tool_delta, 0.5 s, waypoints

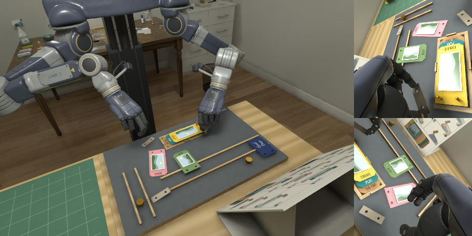R -169 448 530, 1 100 1, 77 0 -63, 41, tips 15 19 124, 23 75 125, 6 75 125, -10 40 66, -22 39 60. L 76 491 583, 0 100 0, 53 -1 85, 27, tips 15 -15 124, 15 -70 125, 6 -45 63, -10 -42 56, -22 -42 51. Base. Camera 571, -4 61 79, 100 6 0

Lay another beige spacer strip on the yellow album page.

R500500500500500500501t500499500m500500500r500500500l500500500 L519510495500501430485t501488498i501513497m500500500r500500500l501501501 B500500500
